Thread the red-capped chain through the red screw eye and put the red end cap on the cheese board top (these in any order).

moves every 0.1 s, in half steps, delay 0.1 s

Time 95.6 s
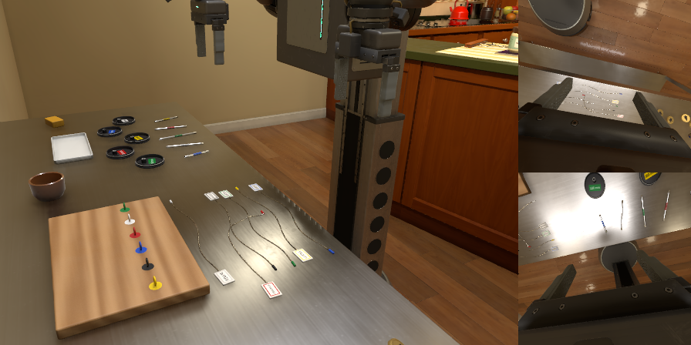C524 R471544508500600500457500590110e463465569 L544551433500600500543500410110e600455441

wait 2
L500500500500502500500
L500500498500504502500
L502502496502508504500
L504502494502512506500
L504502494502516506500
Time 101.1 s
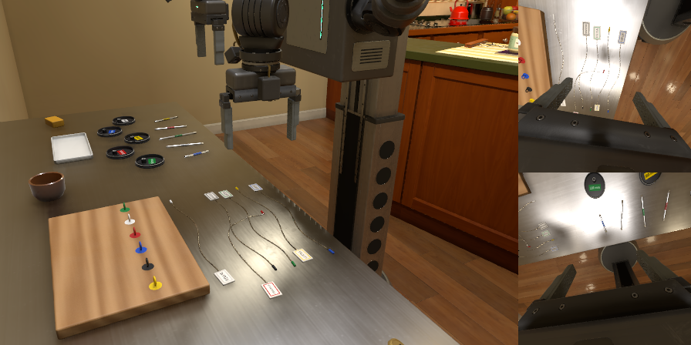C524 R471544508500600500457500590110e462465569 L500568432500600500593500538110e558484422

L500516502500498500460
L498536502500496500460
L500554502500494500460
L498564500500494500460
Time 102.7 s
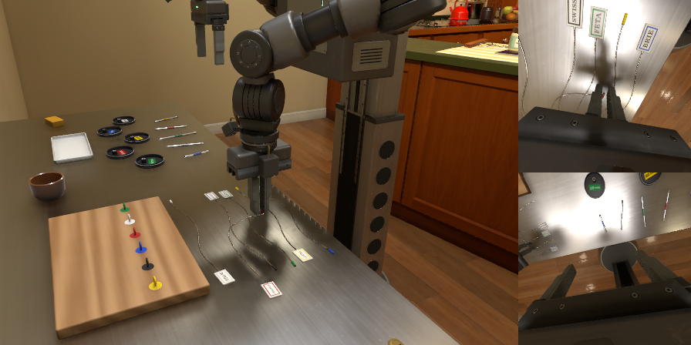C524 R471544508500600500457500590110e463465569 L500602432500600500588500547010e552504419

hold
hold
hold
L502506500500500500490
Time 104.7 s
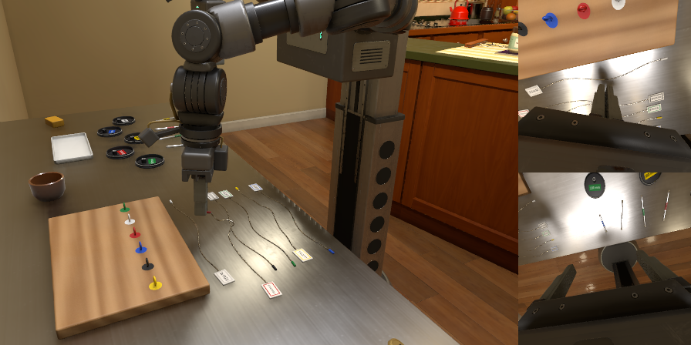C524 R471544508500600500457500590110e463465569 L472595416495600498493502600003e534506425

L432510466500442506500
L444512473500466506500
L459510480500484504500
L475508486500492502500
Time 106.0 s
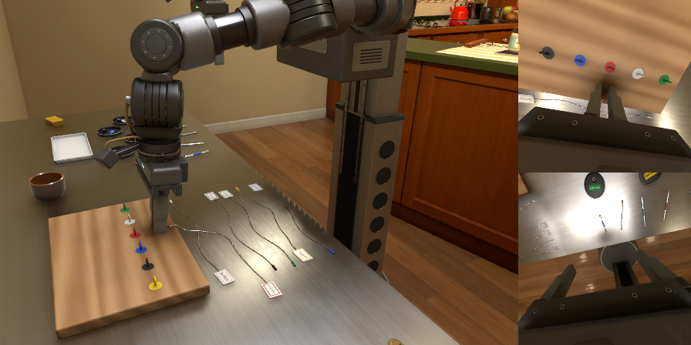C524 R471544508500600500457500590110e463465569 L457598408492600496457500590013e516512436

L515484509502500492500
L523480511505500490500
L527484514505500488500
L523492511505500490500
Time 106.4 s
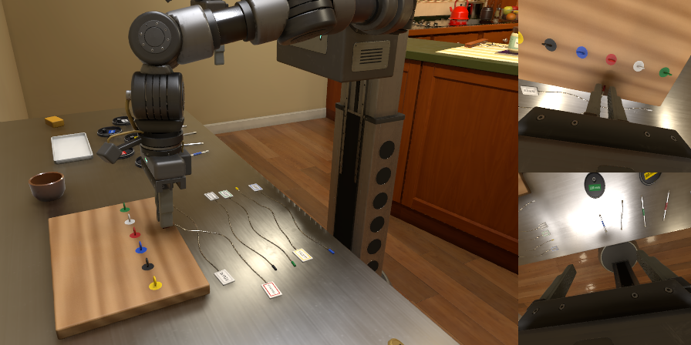C524 R471544508500600500457500590110e463465569 L460595409496600498457500590013e516511436

hold
L504500502
L502500500
hold
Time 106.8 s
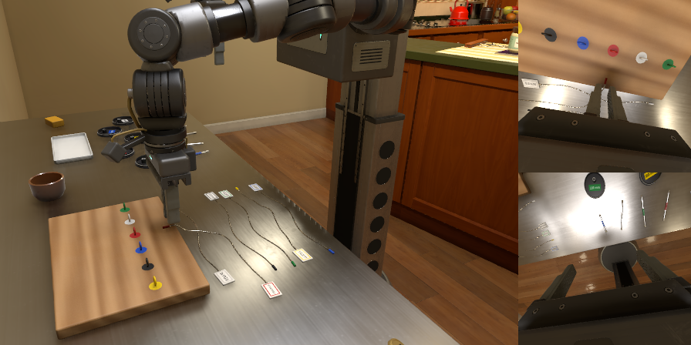C524 R471544508500600500457500590110e463465569 L462595411500600500457500590013e516510436

hold
hold
L500510500500502500500
L500518500500504500500
L502520500500506500500
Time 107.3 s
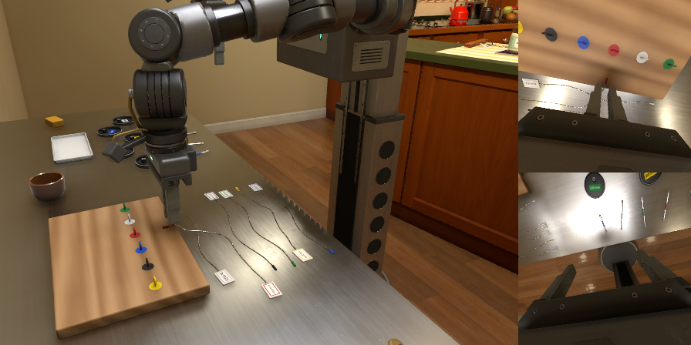C524 R471544508500600500457500590110e463465569 L462595411500600500457500590013e516510436

L502514500
L502508500500502500500
hold
hold
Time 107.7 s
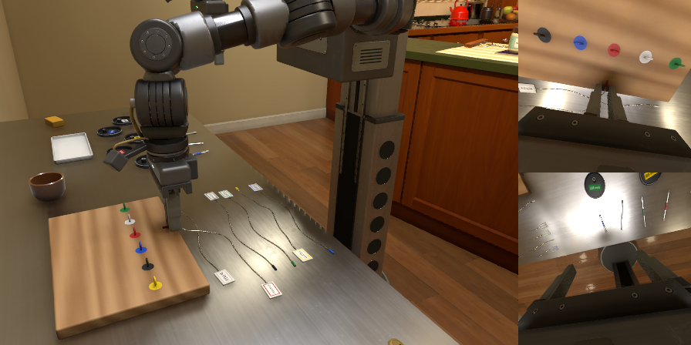C524 R471544508500600500457500590110e463465569 L463598410500600500460500592013e516512436

hold
L500504500
L500506500500500500487
hold
L500508500
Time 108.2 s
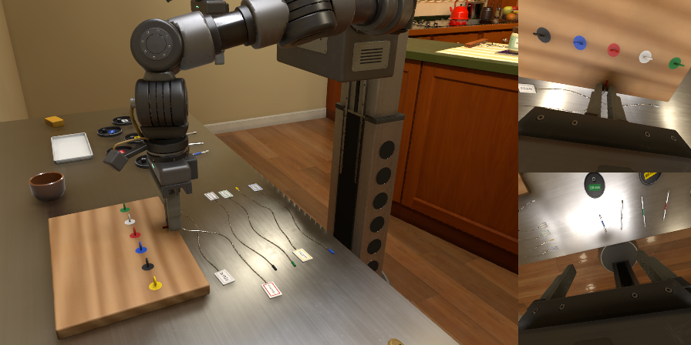C524 R471544508500600500457500590110e463465569 L463598411499600500460500592004e516512436

hold
L498506498
L490500495498498504500
L479492489496496508500
L467490484495494510500
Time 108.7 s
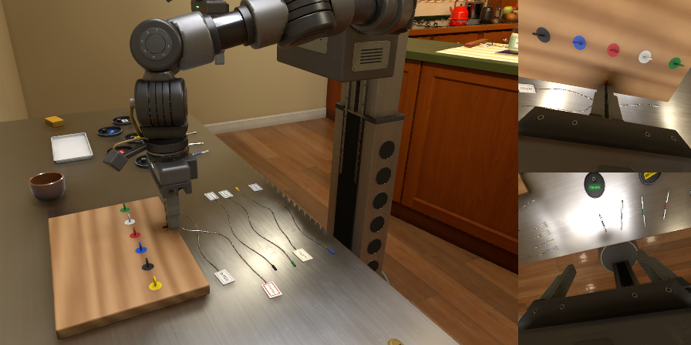C524 R471544508500600500457500590110e463465569 L462598410499600499460500591003e516512436

L463490484495496510500
L469496488495498510500
L479498491
L490500493
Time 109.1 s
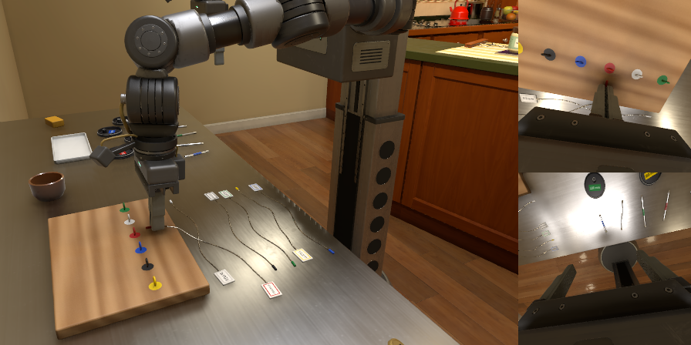C524 R471544508500600500457500590110e463465569 L456597407493600496457500590003e513512438

L496500498500500502500
hold
hold
hold
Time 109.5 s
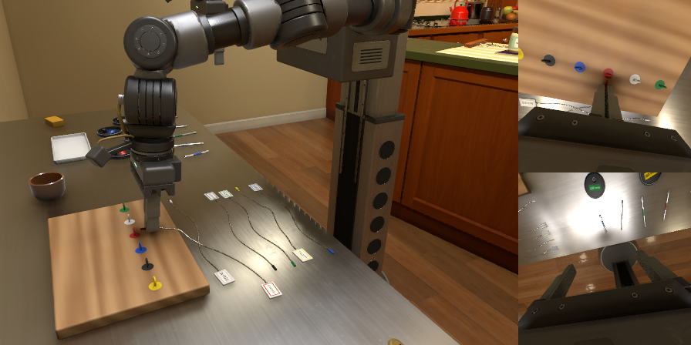C524 R471544508500600500457500590110e463465569 L454597407491600496457500590003e513513438

hold
L494502496
L488502493
L484502493
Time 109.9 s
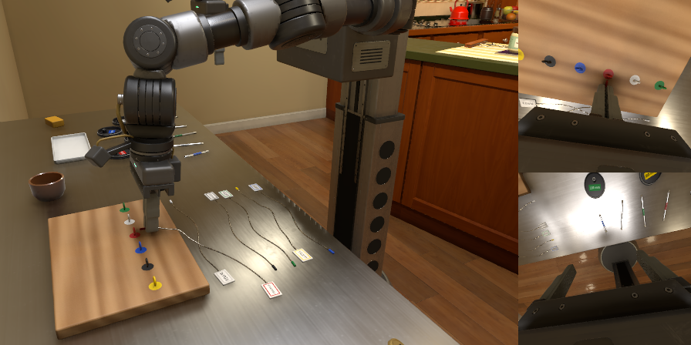C524 R471544508500600500457500590110e463465569 L454597406491600496457500590003e512513439

L482500495
L484498495
L488498495
hold
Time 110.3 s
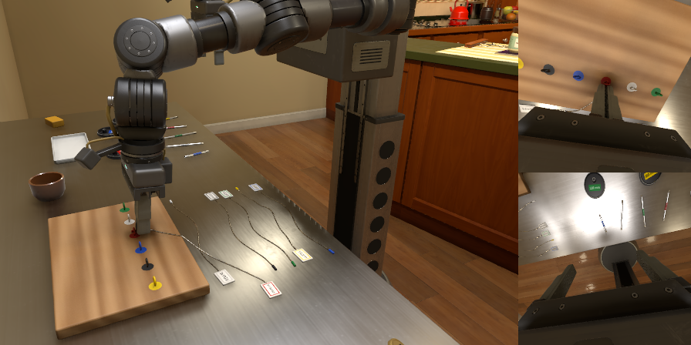C524 R471544508500600500457500590110e463465569 L451597405491600496457500590003e506516445

hold
hold
hold
L500500500500500500517
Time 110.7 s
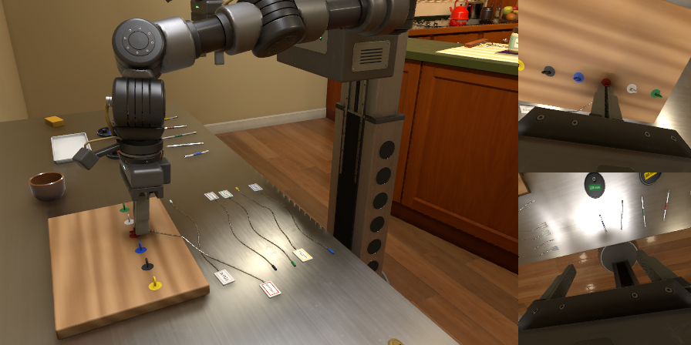C524 R471544508500600500457500590110e463465569 L450597405491600496457500590003e504517447

hold
hold
hold
L492500498
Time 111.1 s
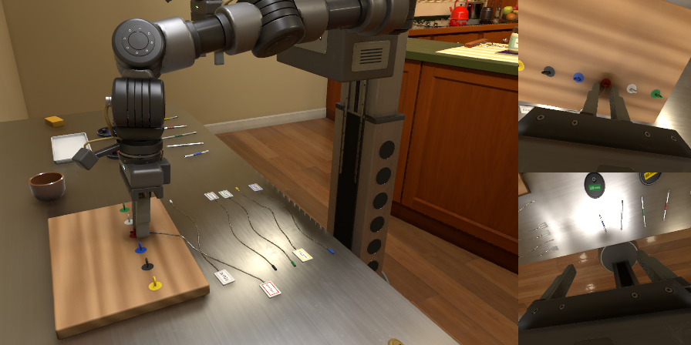C524 R471544508500600500457500590110e463465569 L450597405491600496457500590020e504517447

L481498491498498504500
L471498488496500506500
L471498486
L481500491498500502500
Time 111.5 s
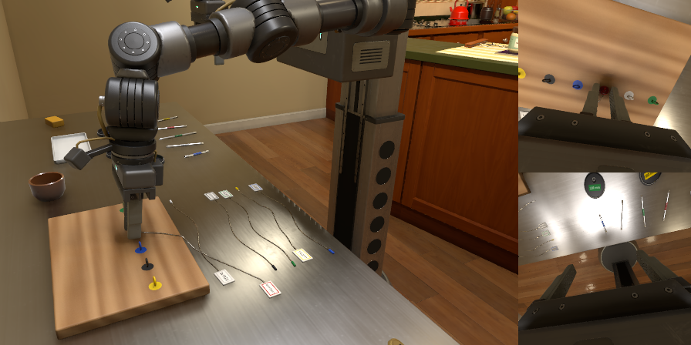C524 R471544508500600500457500590110e463465569 L446597403489599494457500590020e501519450

L490500495500500502500
hold
hold
hold
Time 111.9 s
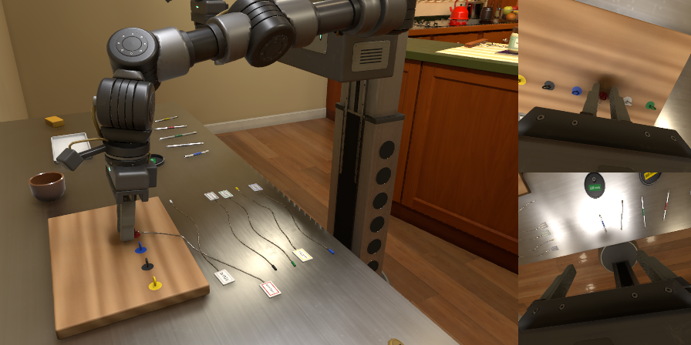C524 R471544508500600500457500590110e463465569 L444597402488599494457500590020e500521452

L500498500500500500480
hold
hold
hold
L498500500498500502500
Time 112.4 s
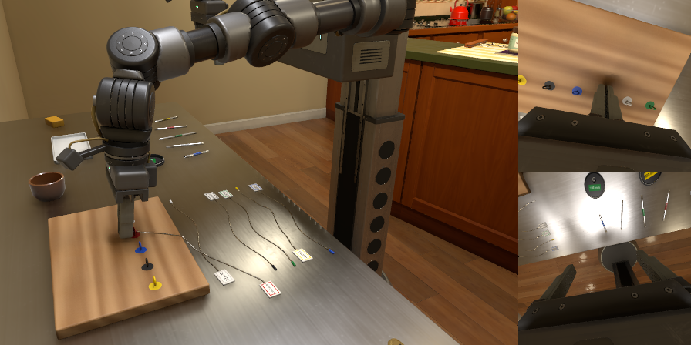C524 R471544508500600500457500590110e463465569 L444597402488599494457500590003e500521452

L484500493496500508500
L471498486493500514500e502500494
L459498482491500519500e509496488
L455498479491500521500e509498487
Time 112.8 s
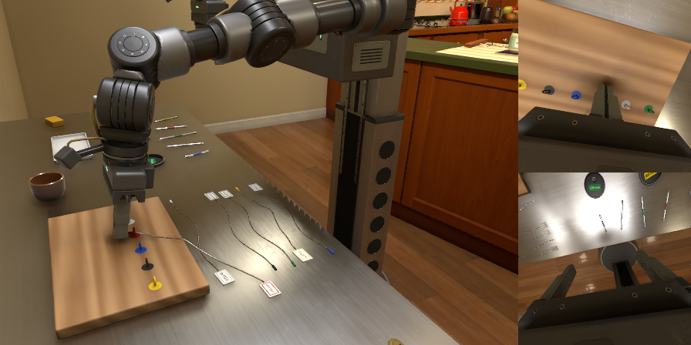C524 R471544508500600500457500590110e463465569 L442597400483598492457500590003e500521452

L461502482491500517500
L471504486493500514500
L482502493
hold
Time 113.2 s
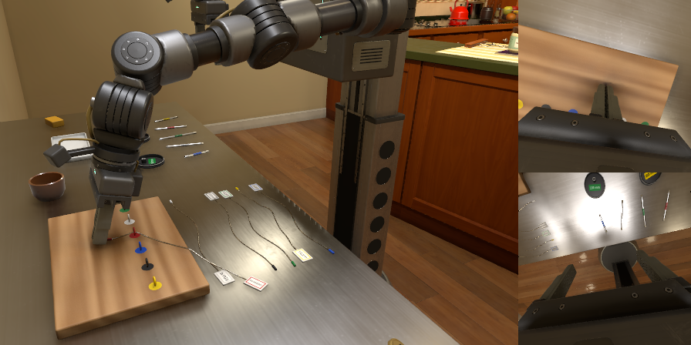C524 R471544508500600500457500590110e462465569 L434597397472595486457500590003e501522451

hold
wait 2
L500500500500500500511
hold
hold
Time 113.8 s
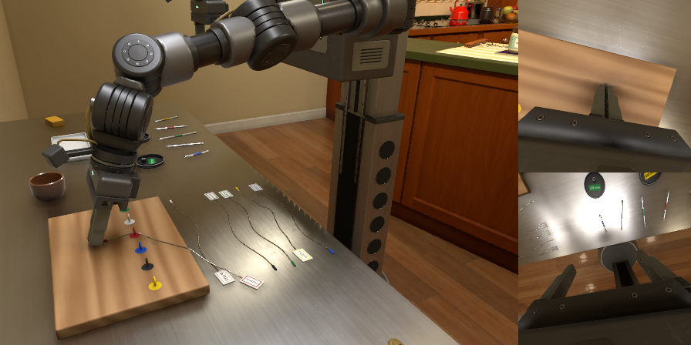C524 R471544508500600500457500590110e462465569 L433597396471595486457500590003e501523451

hold
hold
hold
L502492502500500500506
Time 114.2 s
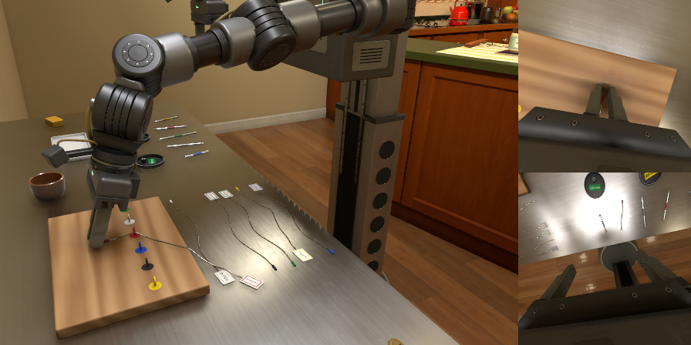C524 R471544508500600500457500590110e462465569 L433597396471595486457500590014e501523451

L502478502
L506458504500500500511
L513440509
L523428517500500500519
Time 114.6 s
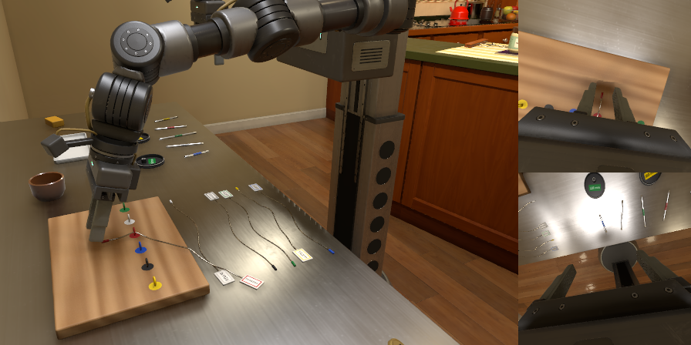C524 R471544508500600500457500590110e462465569 L434592397471595486456500590031e502519449

L533422526
L538426530500500500520
L538436528
L531452526502500500506
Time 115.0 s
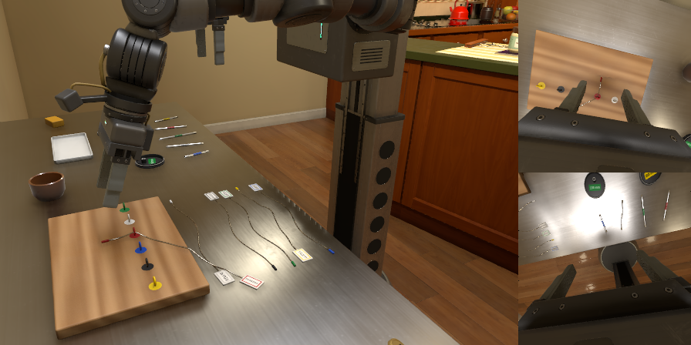C524 R471544508500600500457500590110e462465569 L440577402470594485457501590065e515504437

L521466519
L513482511
L506492504
hold
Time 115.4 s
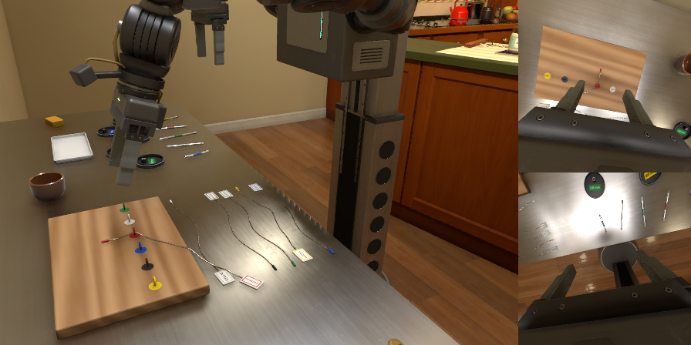C524 R471544508500600500457500590110e462465569 L444571405470594486457500590070e523499433

hold
hold
hold
hold
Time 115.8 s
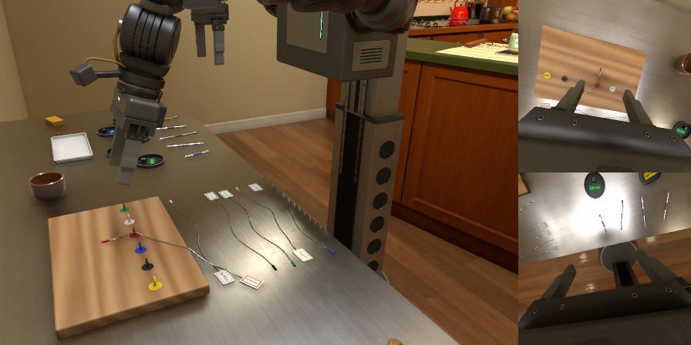C524 R471544508500600500457500590110e462465569 L444571405470594486456500590070e523498433

hold
hold
hold
hold
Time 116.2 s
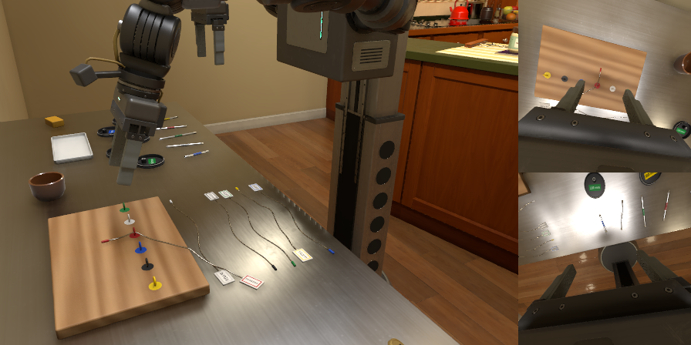C524 R471544508500600500457500590110e462465569 L444571405470594486456500590070e523498433

done
